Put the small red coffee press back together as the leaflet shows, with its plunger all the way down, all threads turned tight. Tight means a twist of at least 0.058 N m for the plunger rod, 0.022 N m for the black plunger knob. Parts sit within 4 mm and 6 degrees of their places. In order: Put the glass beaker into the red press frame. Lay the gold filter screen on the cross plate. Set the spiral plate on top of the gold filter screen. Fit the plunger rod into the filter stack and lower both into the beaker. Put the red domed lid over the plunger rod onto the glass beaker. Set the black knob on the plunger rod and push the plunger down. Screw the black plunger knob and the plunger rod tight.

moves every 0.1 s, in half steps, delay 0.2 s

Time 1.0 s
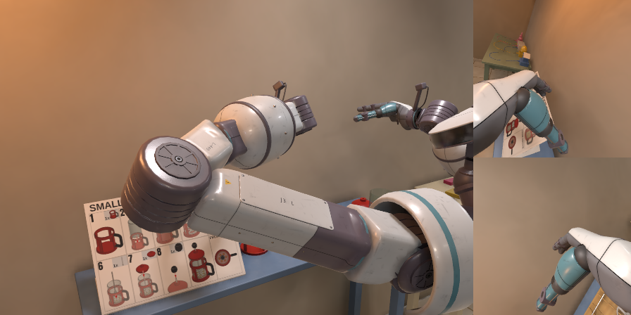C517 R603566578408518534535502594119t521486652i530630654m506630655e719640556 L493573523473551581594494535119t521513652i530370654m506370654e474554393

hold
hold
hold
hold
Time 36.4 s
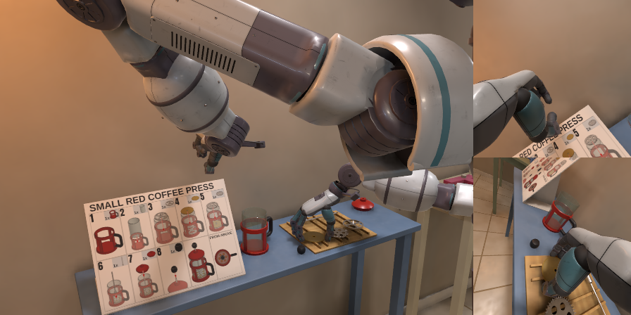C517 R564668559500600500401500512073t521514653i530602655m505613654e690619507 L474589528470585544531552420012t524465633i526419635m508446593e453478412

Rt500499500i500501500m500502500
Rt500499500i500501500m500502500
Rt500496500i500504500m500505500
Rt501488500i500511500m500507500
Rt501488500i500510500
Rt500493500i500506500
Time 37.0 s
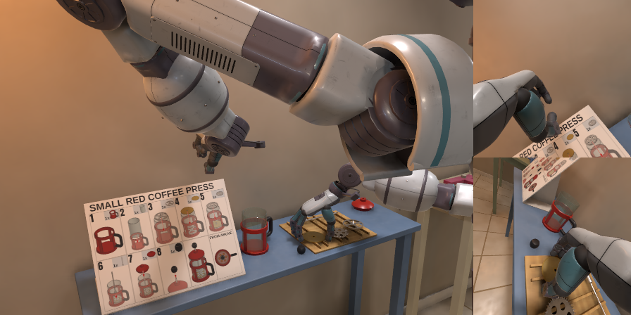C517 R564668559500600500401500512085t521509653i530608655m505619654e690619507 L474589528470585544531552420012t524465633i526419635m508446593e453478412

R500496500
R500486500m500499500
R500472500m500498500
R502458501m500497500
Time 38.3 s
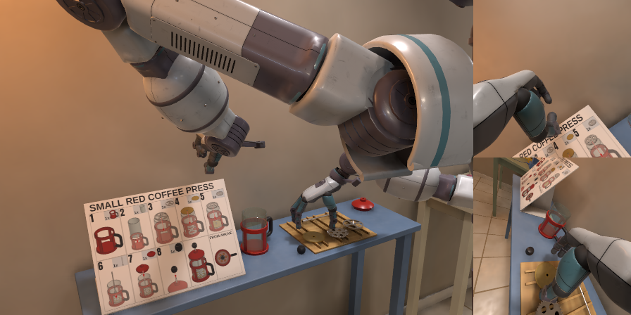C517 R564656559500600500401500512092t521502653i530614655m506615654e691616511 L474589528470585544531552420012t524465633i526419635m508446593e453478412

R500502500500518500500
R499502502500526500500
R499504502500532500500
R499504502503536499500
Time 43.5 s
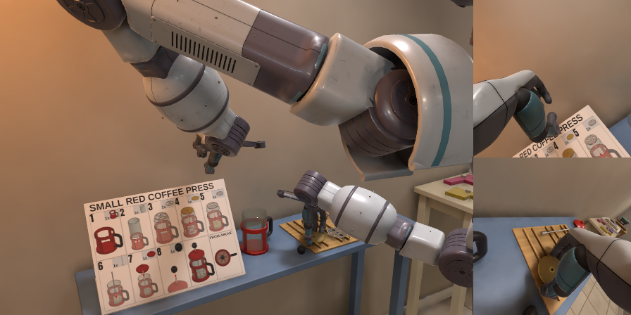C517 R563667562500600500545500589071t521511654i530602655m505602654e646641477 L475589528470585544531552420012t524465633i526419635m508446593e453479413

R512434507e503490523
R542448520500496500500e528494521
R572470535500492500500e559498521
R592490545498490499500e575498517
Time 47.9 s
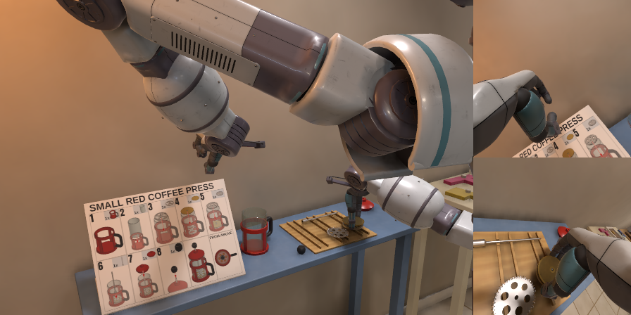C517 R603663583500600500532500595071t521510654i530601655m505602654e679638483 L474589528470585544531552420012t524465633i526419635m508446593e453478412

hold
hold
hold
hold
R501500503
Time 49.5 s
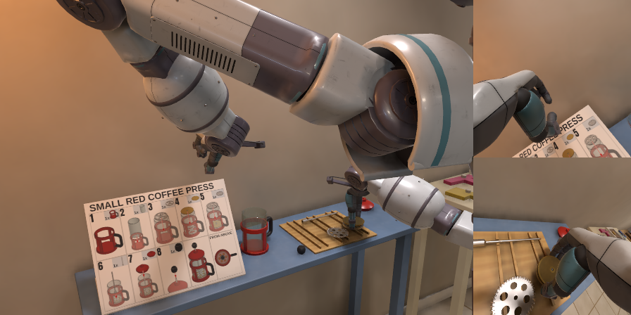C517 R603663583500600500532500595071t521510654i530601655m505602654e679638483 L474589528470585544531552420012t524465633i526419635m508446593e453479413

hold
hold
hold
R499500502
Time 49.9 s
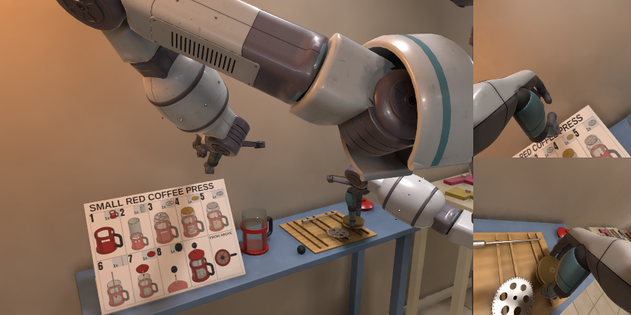C517 R603662583500600500532500595071t521510653i530601654m506602655e679638483 L474589528470585544531552420012t524465633i526419635m508446593e453478412

hold
R499502502
R500504500
R500506500
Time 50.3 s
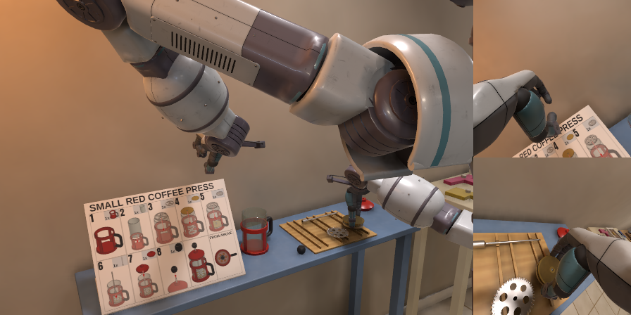C517 R603663584500600500532500595071t521510653i530601654m506602655e678638483 L474589528470585544531552420012t524465633i526419635m508446593e453478412

R500508500
hold
hold
hold
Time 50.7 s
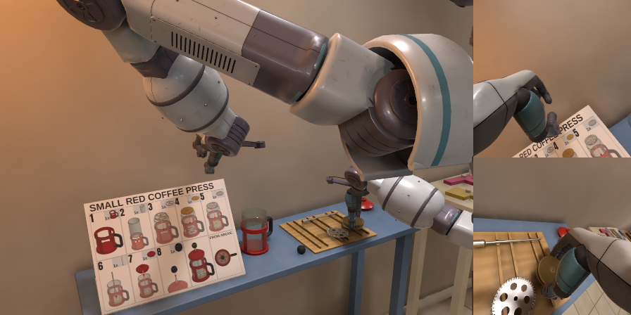C517 R603664584500600500532500595071t521510653i530601654m506602655e678638483 L474589528470585544531552420012t524465633i526419635m508446593e453478412

R500502500
R500504500
hold
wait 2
R500494500
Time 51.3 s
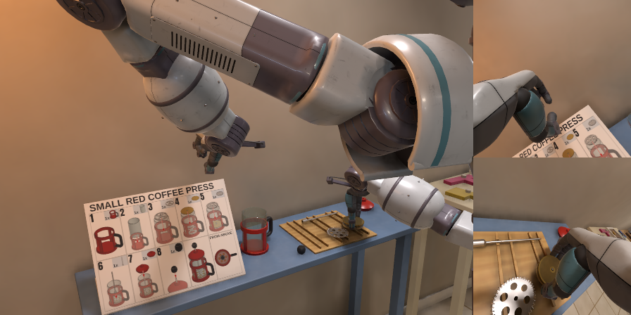C517 R603664584500600500532500595071t521510653i529601654m506602655e678638483 L474589528470585544531552420012t524465633i526419635m508446593e453478412

R500488500
hold
hold
hold
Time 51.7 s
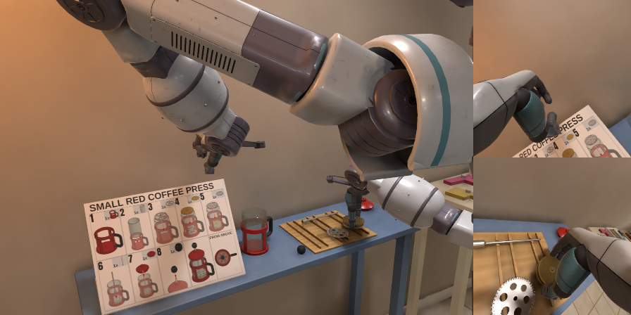C517 R603662584500600500532500595071t521510653i529601654m506602655e678638483 L474589528470585544531552420012t524465633i526419635m508446593e453478412

R498500499
hold
R498502499e505498504
R500504500
R500506500
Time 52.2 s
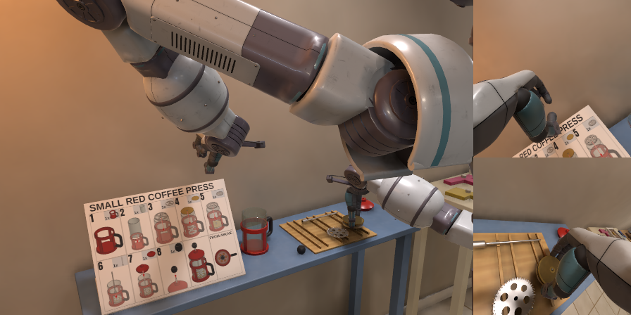C517 R602663584500600500532500595071t521510653i529601654m506602655e678638484 L474589528470585544531552420012t524465633i526419635m508446593e453478412

R500506500
hold
hold
hold
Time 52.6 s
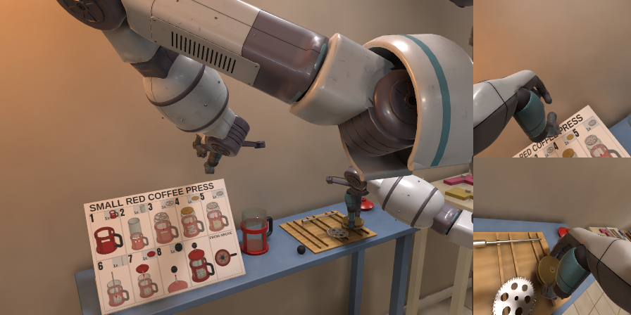C517 R602664584500600500532500595071t521510653i529601654m506602655e679638484 L474589528470585544531552420012t524465633i526419635m508446593e453478412

R502506501498500506500
R504508502495500511500
R504512500495500511500
R502510501497500507500t500508500i500496500m500497500
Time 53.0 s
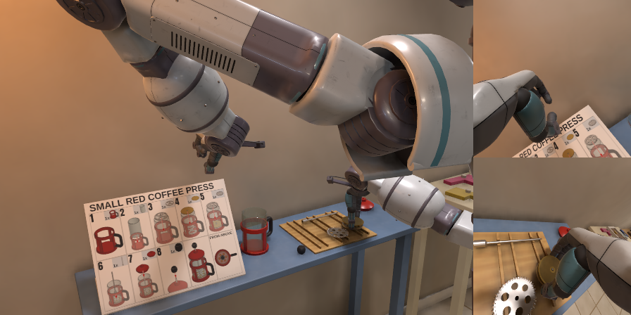C517 R602664584496600499532502595071t521510653i529601654m506602655e679638483 L474589528470585544531552420012t524465633i526419635m508446593e453478412

R502508501t500503500i500499500m500499500
Rt500497500i500502500m500502500
Rt500497500i500502500
Rt500497500i500502500m500502500
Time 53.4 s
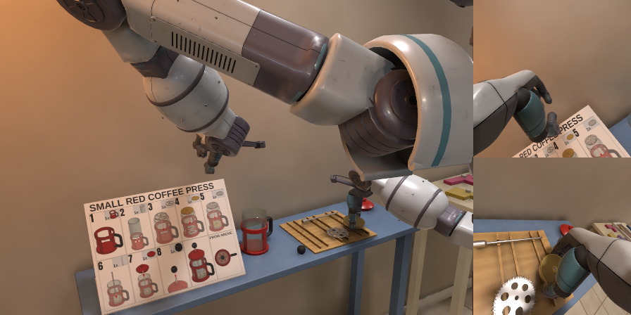C517 R603666584493600497532505595069t521512653i529601654m506601655e680638482 L474589528470585544531552420012t524465633i526419635m508446593e453478412

Rt500497500i500502500m500502500
Rt500496500i500504500m500504500
Rt500495500i500507500m500507500
Rt501498500
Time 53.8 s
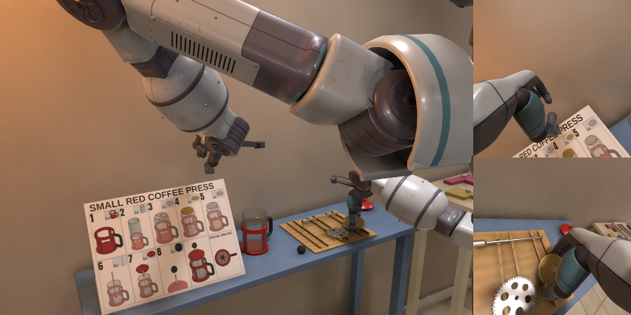C517 R603666584493600497532505595076t521508653i530603654m506604655e680639482 L474589528470585544531552420012t524465633i526419635m508446593e453478412

hold
R500498500
R500484500
R498468499
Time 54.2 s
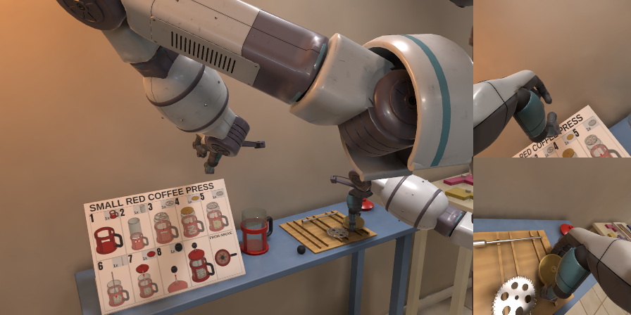C517 R603666584493600497532505595083t521506653i530609654m506610654e680639482 L474589528470585544531552420012t524465633i526419635m508446593e453478412

R495460496502494501500
R491462492502486501500i500501500
R491476490500476500500
R491490492500466500500e537488509
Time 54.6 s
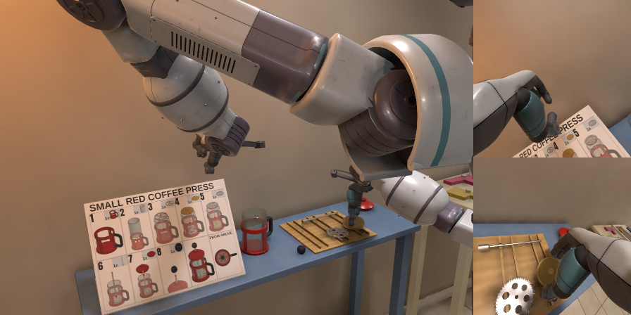C517 R602659583493600498527504596083t521506653i530609654m506610654e680638483 L474589528470585544531552420012t524465633i526419635m508446593e453478412

R491502492500462500500e544486508
R489502491502460501500
R489500489502460501500
R489500489502462501500
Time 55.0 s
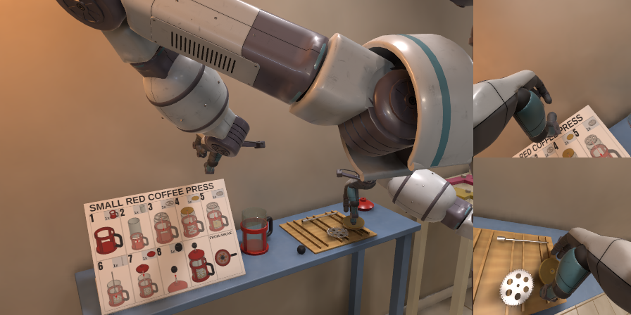C517 R599657581494600497501503600084t522506653i530610654m506610654e688635485 L475589528470585544531552420012t524465633i526419635m508446593e453478412

R489500489502462501500
R489502489502462501500m500501500
R489502489502460501500t500499500i500501500
R489500491499460502500
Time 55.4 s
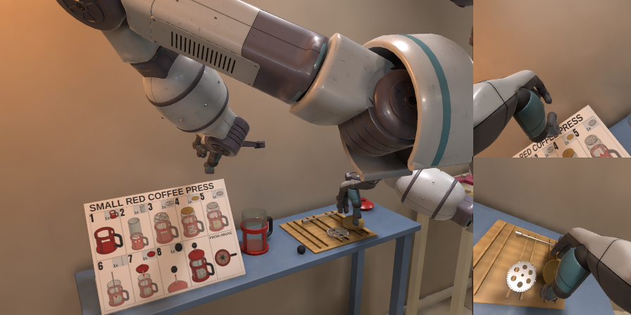C517 R597657578496600497473502596084t522506653i530610654m506610654e696632487 L474589528470585544531552420012t524465633i526419635m508446593e453478412

R491500492499462502500
R489500491502462501500
R489502489502462501500m500501500
R489500489500462500500
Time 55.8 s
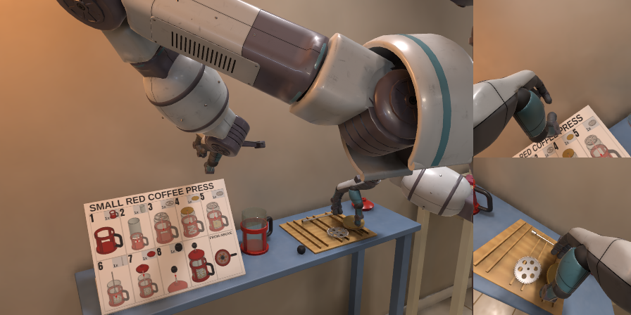C517 R595657576497600497447501585085t522505653i530611654m506611654e702628490 L474589528470585544531552420012t524465633i526419635m508446593e453478412

R491500492500462500500
R490500493501460503500i500501500
R489502489501460503500t500499500
R491500490500462500500
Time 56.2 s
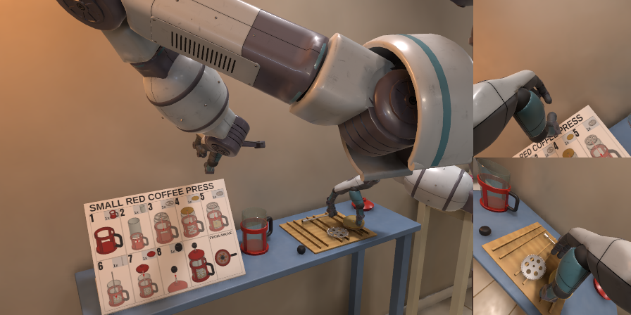C517 R593658574498600498425500566086t522505653i530611654m506611654e706623494 L474589528470585544531552420012t524465633i526419635m508446593e453478412

R489500491500462500500
R489500491500462500500
R489502491502462501500t500499500i500501500m500501500
R489500489502462501500
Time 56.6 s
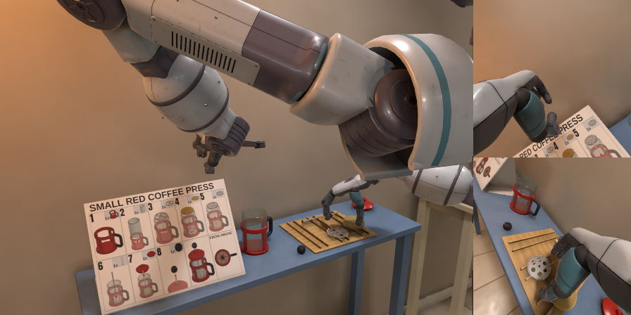C517 R590658572499600498410500543087t522504653i530611654m506611654e708619500 L474589528470585544531552420012t524465633i526419635m508446593e453478412

R489500489500462500500
R489500491500462500500
R489500491500464500500
R491500490500466500500
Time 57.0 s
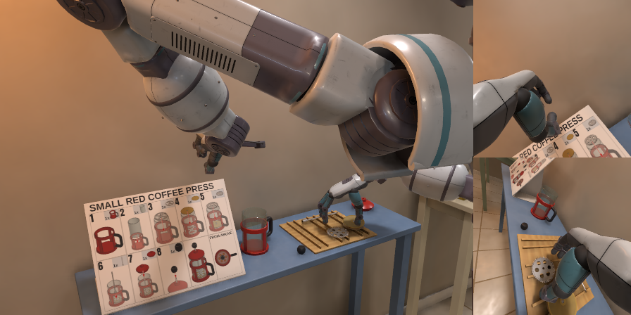C517 R588658569499600500401499516088t522504653i530612654m506612654e706615505 L475589528470585544531552420012t524465633i526419635m508446593e453478412

R492500492500474500500
R495500496500482500500
hold
hold
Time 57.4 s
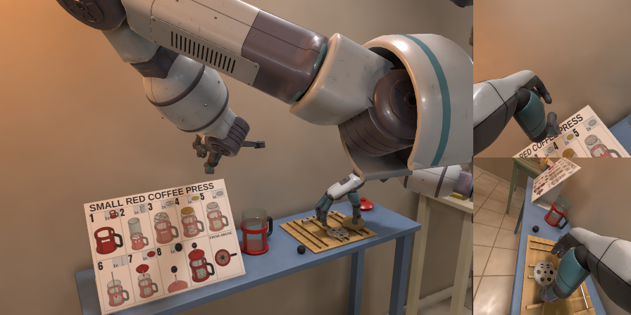C517 R586658568500600500400500496088t522504653i530612654m506612654e704613508 L474589528470585544531552420012t524465633i526419635m508446593e453478413

hold
R498512499
R498526499
R498538499
R500540500
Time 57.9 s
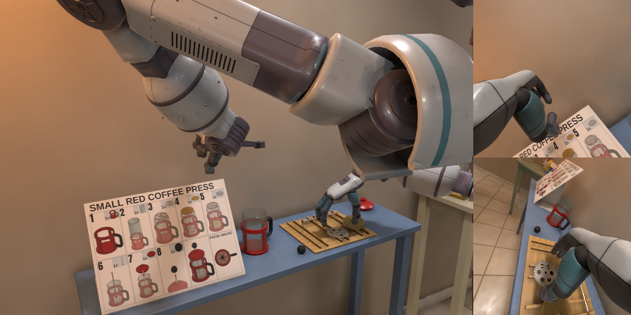C517 R586659568500600500400500495088t522504653i530612654m506612654e703614508 L474589528470585544531552420012t524465633i526419635m508446593e453478412

R500532500
R500522500
R500510500
hold
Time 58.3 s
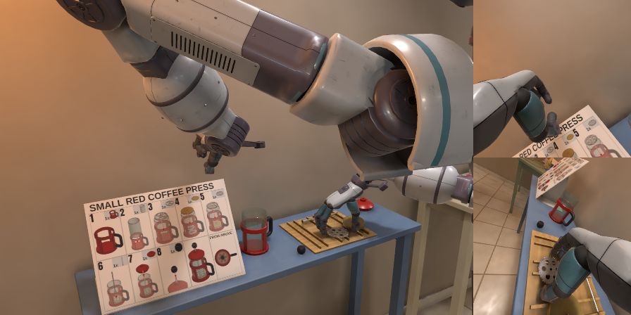C517 R586667568500600500400500495088t522504653i530612654m506612654e702616506 L474589528470585544531552420012t524465633i526419635m508446593e453478412

hold
hold
Rt500505500i500496500m500496500
Rt500508500i500492500m500493500
Rt500511500i500489500m500490500
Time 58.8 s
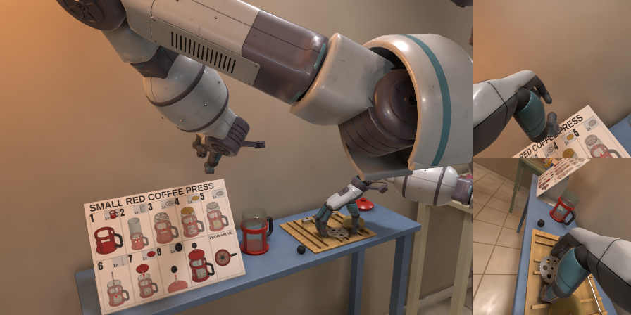C517 R586668568500600500400500495087t522504653i530612654m506612654e702616506 L474589528470585544531552420012t524465633i526419635m508446593e453478412

Rt500505500i500494500m500495500
Rt500505500i500494500m500495500
Rt500502500i500499500m499500500
Rt500506500i500496500m500499500
Rt500510500i500494500m500498500
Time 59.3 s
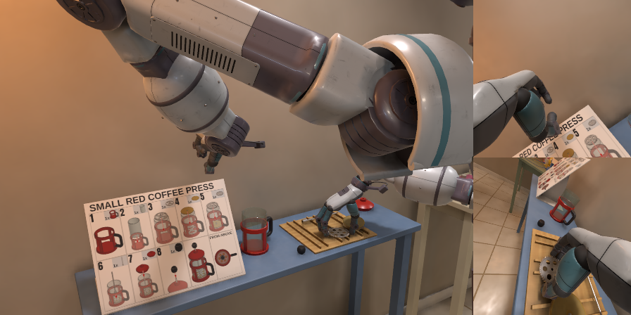C517 R586668568500600500400500495072t522511653i530603654m506603655e702616506 L474589528470585544531552420012t524465633i526419635m508446593e453478412

Rt500511500
Rt500511500i500493500m500496500
Ri500492500
Rm500495499
Rt501511499m500496499
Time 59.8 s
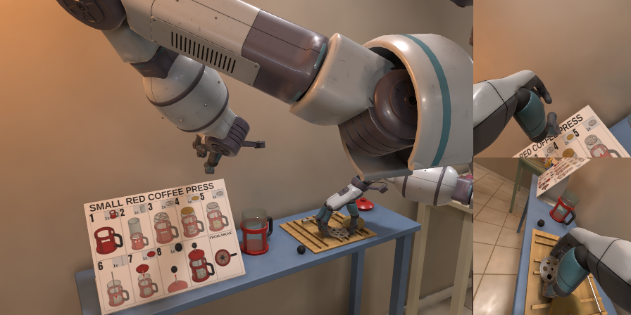C517 R586668568500600500400500495070t521513653i530602655m506603655e702616506 L474589528470585544531552420012t524465633i526419635m508446593e453478412

R500492500
R500480500
R503458503501498498500
R508440508500496500500
R527440522500490500500
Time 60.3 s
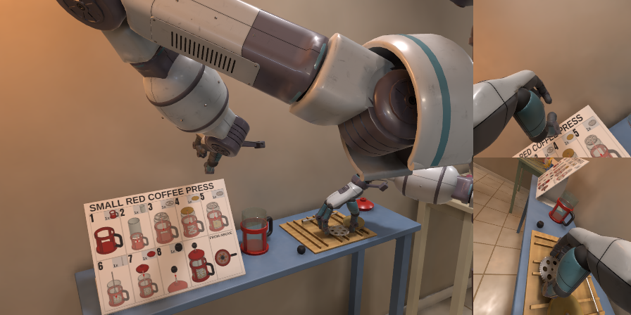C517 R587663568500600500400500495070t521513653i530602655m506603654e703615507 L474589528470585544531552420012t524465633i526419635m508446593e453478412

R557466544500482500500
R575492560498476499500
R576508563497476501500
R558520548500482500500
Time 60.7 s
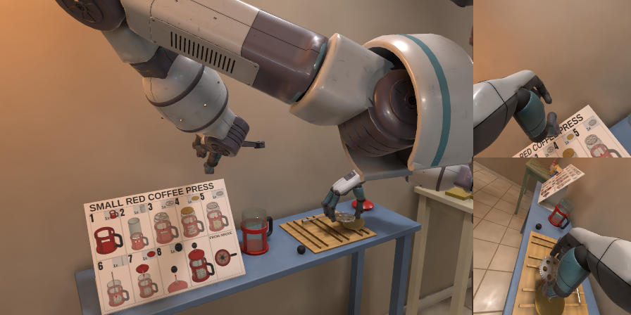C517 R597655576500600500401500483070t521513653i530602655m506603654e706608512 L474589528470585544531552420012t524465633i526419635m508446593e452479412

R531530524500490500500
R508528506
R500514500
R500502500501500498500
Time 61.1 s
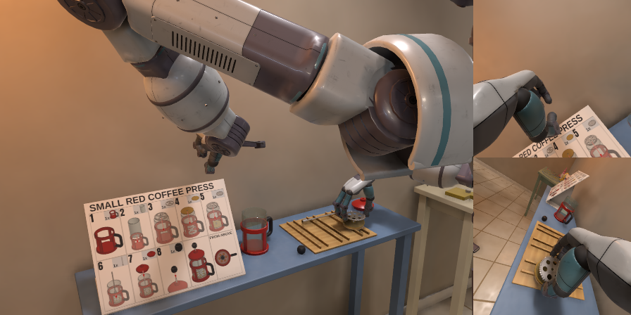C517 R605660582499600499403499474070t521513653i530602655m506603654e706607513 L475589528470585543531552420012t524465633i526419635m508446593e453479413

hold
hold
hold
R497502501
